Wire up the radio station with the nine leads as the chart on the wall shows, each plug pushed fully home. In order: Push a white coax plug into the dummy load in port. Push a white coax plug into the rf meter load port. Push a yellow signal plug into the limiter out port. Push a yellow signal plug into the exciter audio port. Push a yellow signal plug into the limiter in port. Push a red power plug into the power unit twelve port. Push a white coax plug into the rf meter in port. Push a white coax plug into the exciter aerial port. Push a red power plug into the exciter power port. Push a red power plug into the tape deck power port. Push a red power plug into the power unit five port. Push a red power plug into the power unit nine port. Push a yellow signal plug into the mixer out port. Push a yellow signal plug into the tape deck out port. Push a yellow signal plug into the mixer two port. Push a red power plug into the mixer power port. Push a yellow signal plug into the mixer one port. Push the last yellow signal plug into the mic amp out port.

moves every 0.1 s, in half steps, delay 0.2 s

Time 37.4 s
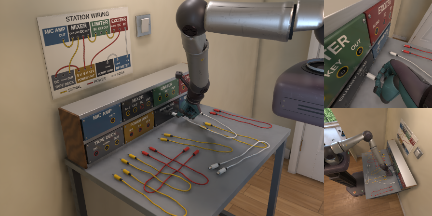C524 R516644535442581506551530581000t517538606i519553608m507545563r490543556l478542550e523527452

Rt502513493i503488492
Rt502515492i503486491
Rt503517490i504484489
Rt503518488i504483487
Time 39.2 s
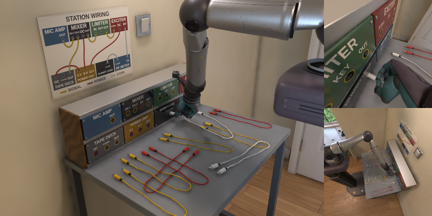C524 R513644537442582506552530580000t515539605i519553608m507545563r490543556l478542551e524526455

R499498502t502494501i499508499m500497508r500498508l501498507
Rt502492502i499509500m500499508r500498507l500498504
Rt502492502i499509501
Rt501496501i499508502m499501503r500499503l500500502
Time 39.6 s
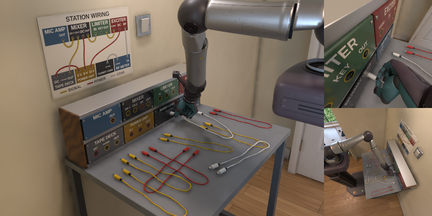C524 R513644537442581506551531581000t517535606i519557606m507543571r490541563l479540556e523527454

R504496501t500499500i499504501m499500502
R517480496t500501499i500499500e502482501
R531462495501500498500m500500501l500500501e500470494
R560456504505502494500i500498500e495480485
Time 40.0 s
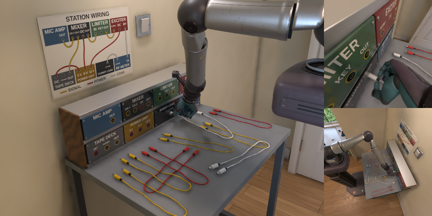C524 R513643538442581506551531581008t518531607i518564608m506543574r490540566l478540558e524526455

R588464514510506488500t500501500e490506478
R609482532516510482500l501499501e488534477
R616500549521514478500
R614520558524516475500
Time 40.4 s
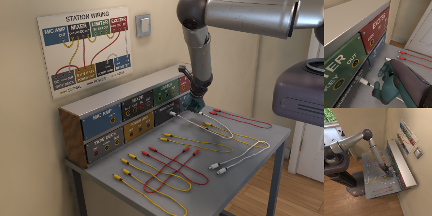C524 R525637540447584511554524581006t518532606i518563608m506543574r490540566l478539559e522525451

R607534557522516474500
R585540546519512477500e506606490
R564536533516510482500e507590485
R537524518e506564487
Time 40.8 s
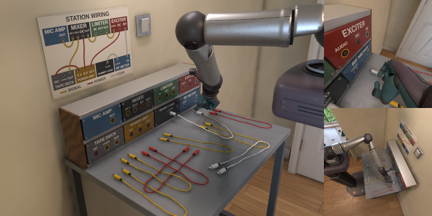C524 R543642549460588525563506577006t518532606i518563608m506543574r490540566l479539560e522540450

R519512508e504534493
R507504504e503514500
Re502504501
hold
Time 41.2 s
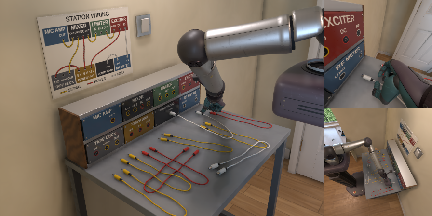C524 R548645552465589530565500576006t518532606i518563608m506543574r490540566l479539560e523548448

hold
R497510510500502500500
R489522519498504499500
R486532522
R489534519
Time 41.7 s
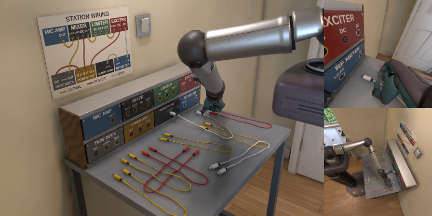C524 R547646553465589530565500576006t518532606i518563608m506543574r490540566l479539560e524548450

R494532510
R499526504
R502516501
hold
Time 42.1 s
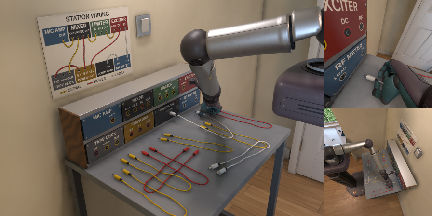C524 R545651556466589530566500575006t518532606i518563608m506543574r490540566l479539560e526550454

hold
Rt500504500i501495500
hold
Ri501495500
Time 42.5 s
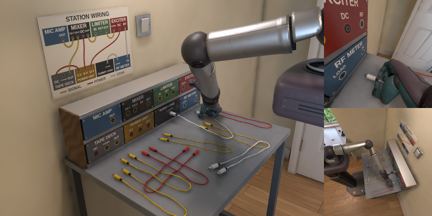C524 R545652556467589530567499575006t518532606i518562608m506543574r490540566l479539560e526550454

Ri500495500
Rt499501500i500495500
Rt499501500i500495499
Rt500501499i501496498
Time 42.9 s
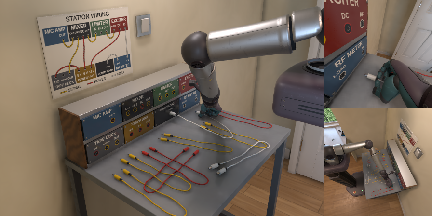C524 R545652556467589531567499575000t518536606i519555608m506543574r490540566l479539560e526550454

Rt501509494i502490493m500501498r500500498l500501498
Rt503518488i504482487m500500497r500500497l500500497
Rt503520487i504481486m500500497l501500497
Rm501500497r500500497l501500497
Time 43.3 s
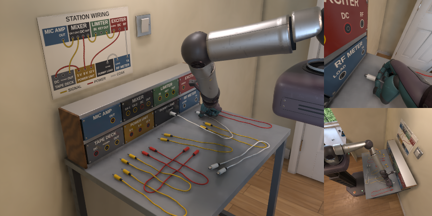C524 R545652556467589530567499575000t518537606i521553607m506543571r490540564l479539558e526550454

Rt503520487m501500497r500500497
Rt503518489i504483488m500500497r500500497l500500498
Rt503520488i504482487m500500497r500500497l500500498
Rt503520487m500500497l500500498
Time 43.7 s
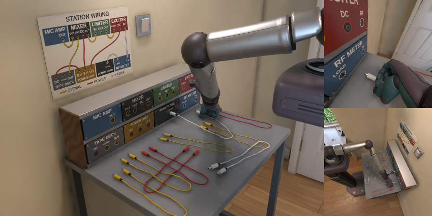C524 R545653556467589530566500575000t517537605i519552607m507543568r490540561l479539555e526551454

Ri504481486m500500497r500501497l500501498
Rm500501498l500501498
R501490498
R500468497t503521487m500501499r499501499l500501499
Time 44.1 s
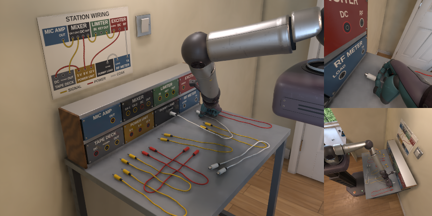C524 R545653556466589530566500575000t517537605i519552607m507543564r491540558l479540553e526551454

R497454495495500503500t503520488i504482487m500501499
R492450491484500507500t502516491i503486490m500501498r499501499l500501499
R492462485471500509500t502511494i502489493r500501498l500501499
R486474483464498511500t502510495i502490494m500501499
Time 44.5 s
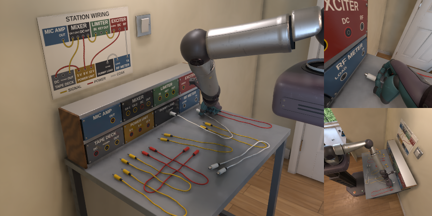C524 R545648555466589529566502575000t517538606i519552608m507544563r490541557l478541551e525543456

R480478483463498513500t502513493i503488492r500502499
R472480489466496513500t502515491i503486490m500500501
R463480500471496512500t503517490i504484489
R458488512481496510500t503519488i504482487
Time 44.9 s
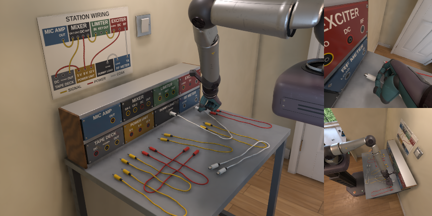C524 R542645551460591509566522572000t517537606i519552608m507545562r490543555l478542550e542517479

R459500515t504521486i505481485
R471508509t503520487i504482486
Rt502516491i503485490m500500499
Rt502511494i503489493r500501499
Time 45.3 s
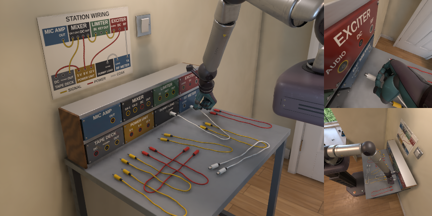C524 R535644553456590501563531571000t517538606i519552608m507545563r490543555l478542550e561513493

R500500497i502489493
Rr499500500
Rm500500501r500500501
hold
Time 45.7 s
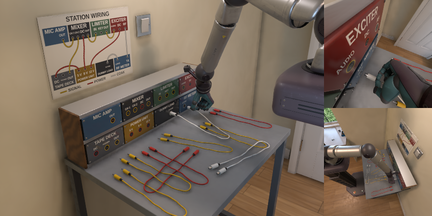C524 R535645553456590500563531571000t517537607i519552609m507545562r490544555l478542550e562513493

hold
R500500497
hold
hold
hold
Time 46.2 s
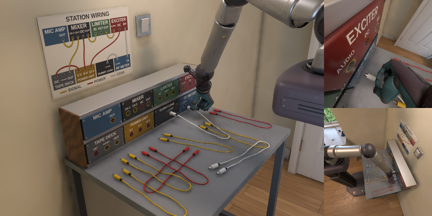C524 R534645553456590500563531571000t517537607i519552609m507545563r490544556l478542550e561513493

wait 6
R499496502
R496496505502502501500
R494496508
R492498506
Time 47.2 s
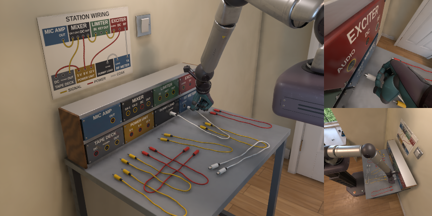C524 R534644553456590501564531571000t517537607i519552609m507545563r490544556l478542550e562513493

R492498506
R493498505
R495496503
R497494503
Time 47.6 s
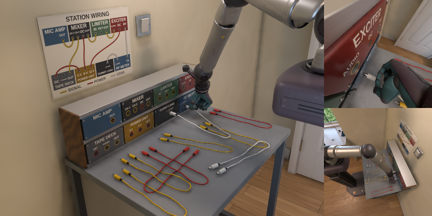C524 R533644554455589501564531570000t517537607i519552609m507545563r490544556l478542550e562514494

R500492503
R500490503
R497492503
R496494505t502513492i502487491
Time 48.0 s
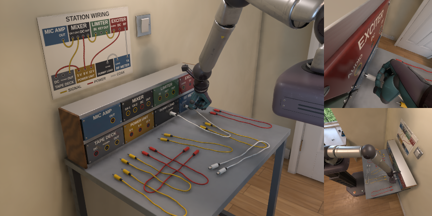C524 R532644555455589501564531570000t517537607i519552609m507545563r490544556l478542550e563514494

Rt502515491i503485490
Rt503517489i503484487
Rt503519488i504482486
Rt504521486i505480484
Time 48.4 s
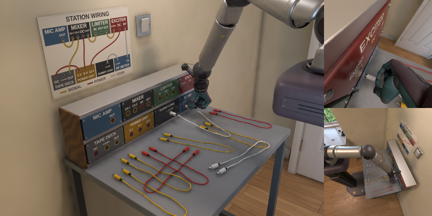C524 R532643555455590501564531570000t517538607i519552609m507545563r490544556l478542550e564514494

Rt504522485i505480483
hold
R493496502t504523484i505479482
R485494505
R478492507
R475492510t505523484
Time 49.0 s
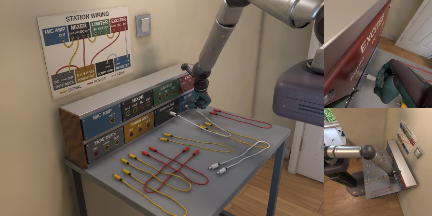C524 R531643555456590501564531570000t516538607i519552609m507545563r490544556l478542550e564514494

R474490512502500501500
R473490514
R477494512
R478492510
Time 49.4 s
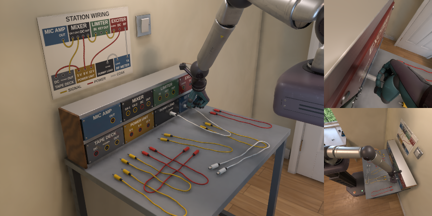C524 R530643556456590501565531570000t516539606i519553609m507545563r490544556l478542550e564515495

hold
hold
R490496505t505520486i505480484m500500501r500499501l500500501
R499498502t504512492i503490491m500500502r500498504l501498502
R500498500t502498499i500504497m500499506r500497507l501497505
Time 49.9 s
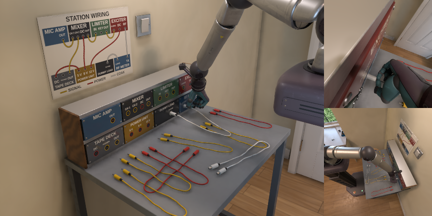C524 R530643556456590501565530570000t515539606i519553609m507545563r490544556l478542550e564516495

Rt502493501i499509499m500499510r500498508l501498508
Rt502492502i499509500
Rt501493501i499508501r500499503
Rt501497500i500503501m499500502r500500502
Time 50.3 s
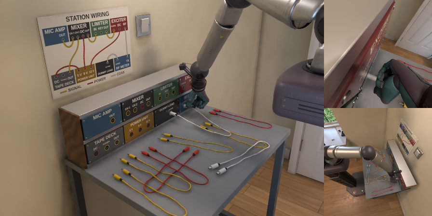C524 R529643557455589502564531570004t517533607i518560607m507544572r490540564l479539558e564515495

R505496497t500500499i500500501r500500501
R514480496t500501500i500499500
R525464490501500498500
R538460464505500497500t500504499i500496498m500500499r500500499
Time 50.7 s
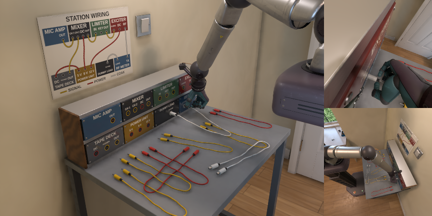C524 R530643557455589502564531570008t518531606i518563608m506544574r490540566l479539559e564514495

R547468435510500495500t500503500i500497500m500500501r499500500
R542484423511500496500t500506497i501494497m500500499r500500499l500500499
R535496425511502496500t500501501i500499501m500500501r500500501l500499500
R525498437511502496500t500505497i501494497m500500499r500500499l500500499
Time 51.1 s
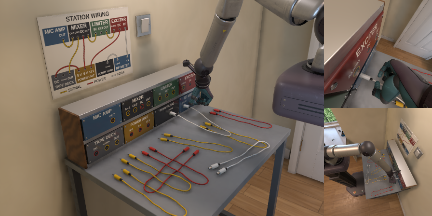C524 R537638549457590505564527572002t518535606i518560607m506543574r490540566l479539559e552506485

R520494446512502495500t500498502i500501502m500500501r500500501l500500501
R517492446514500496500t500502499i501496499m500500499r500500499l500500499
R524498423518500494500t500498502i500502502m500500501r500500501l500500501
R529506398522500493500t500504498i500495498m500500499r500500499l501500499
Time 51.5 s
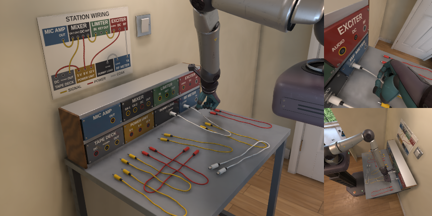C524 R540638539459591511566521572000t518537606i519557607m506543573r490540566l478539559e526519457

R532512385528500489500t499499501i499501501m500500501r500500501l501500501
R531520393529500491500t500506497i501494497m500500499r500500499l500500499e487652278
R526530420525500492500t500499501i500500501m500501501r500500501l500500501e513640319
R517536452518500494500t501505498i501495498m500501499r500500499l500500499e525614375
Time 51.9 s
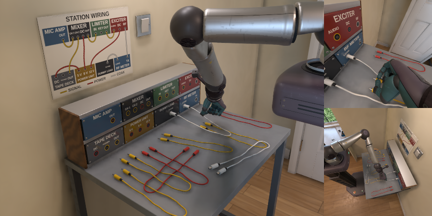C524 R545639524463591521566510574000t518538605i519556607m506543573r490540566l479539559e516541424

R511528478511500496500t500498502i500501502m500500501r500500501l500500501
Ri500502502m500500501
hold
hold
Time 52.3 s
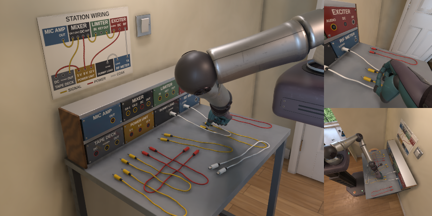C524 R547645516467589530567500575000t518539606i519554608m506543573r490540566l478539559e520556407

hold
R499506507t500497500i499503499
R497512513499502502500t500495500i499505499e501508514
R494516519e502510520
R494516519e500506521
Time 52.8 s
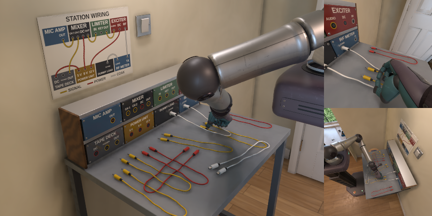C524 R547645517467589530566500575000t518537606i519557608m506544574r490540566l478539560e520556408

R497510513e496494523
R499506507e495488522
R500502503t500499500i500502500e494486519
R500510506e497494516
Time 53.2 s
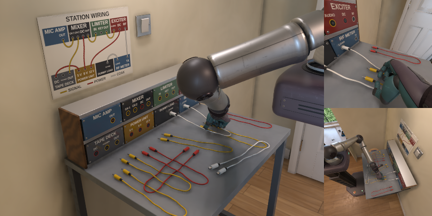C524 R546648519466589530567500574004t518533606i518560607m506544574r490540566l478539560e520557412

R499520507t500499500
R499528507
R499528504
R502520501
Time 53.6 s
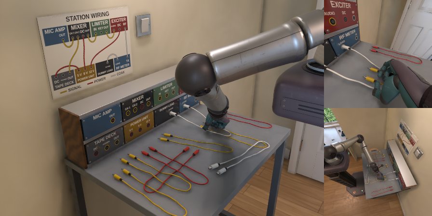C524 R546650520466589530567500574006t518533606i518562607m506544574r490540566l478539560e520557414

hold
hold
Rt500504501i500496501
hold
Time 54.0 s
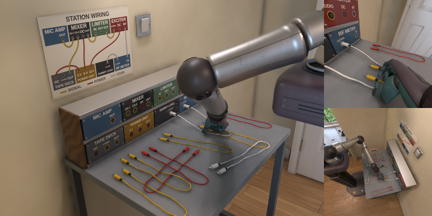C524 R545653520466589530567500574006t518533606i518562607m506544574r490540566l478539560e520559414

Ri500496500
Rt499503500i500495500
Ri500495500
Ri500495500
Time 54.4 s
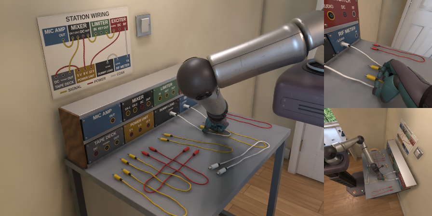C524 R545652520466589530567500574001t519535607i519558608m506544574r490540566l478539560e520558414

Rt499498500i500499500
Rt500506496i501493496m500500499r500500498l501500499
Rt501514491i503486491m500500497r500500497l501500497
Rt502520487i504482487
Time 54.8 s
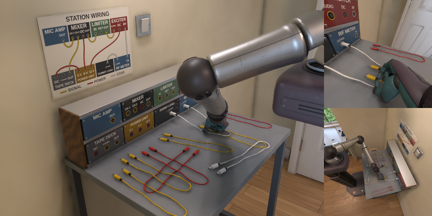C524 R545653521466589530567500574000t518536606i519555608m506543574r490540566l478539560e520558414

Rt502520488i504483488m500500497r500500497l501500497
Rm500500497r500500497l501500497
Ri504483488m500500497r500500497
Ri504482488m500500497r500500497l500500498
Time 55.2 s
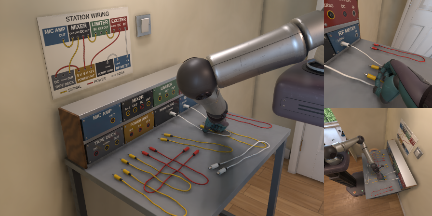C524 R545653520466589530567500574000t519538605i519553606m506543570r490540563l479539556e520559414

Rm500500497r500500497l500500498
hold
Rt502520487i504482487m500500497r500501498l500501498
hold
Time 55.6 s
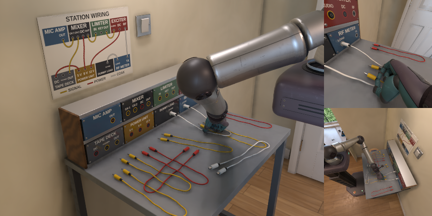C524 R545653520466589530567500574000t519538605i519553607m506544566r490540559l479539553e520558414

R503500500
R503482500m500501498r499501499l500501499
R502460501
R499430504497500497500t502519488m500501499l500501499e483442501
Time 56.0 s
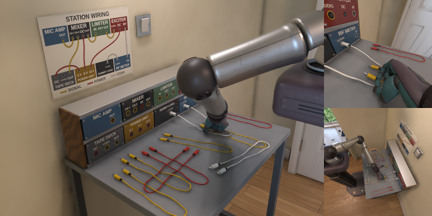C524 R545652520466589530567500574000t518538606i519553607m506544564r490541557l479540552e520558414

R491408508494498495500t501515491i503486491m500501499r500501499l500501499e476402519
R476402519491496489500t500511494i502489494m500501499r500501498e475354560
R460404532488496487500t501510495i502491495
R447412541485496484500t501510495i502490494r500502499
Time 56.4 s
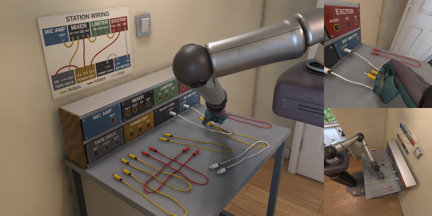C524 R544640521469591528567500575000t518538606i519553608m506545562r490542556l478542551e517545417

R437414549486494486500m500500501
R429412555489492485500
R427418558492492488500
R429434555492494488500
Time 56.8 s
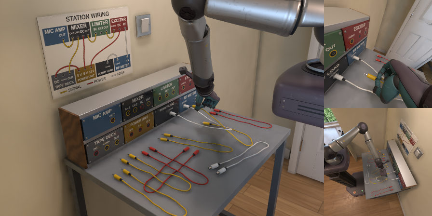C524 R535627528476595519565501576000t518538606i519553608m506545562r490543555l478542550e524506445

R441466547
R456494536
R475508520t501511494i502489493
R489508509499500502500t501510495i502490494
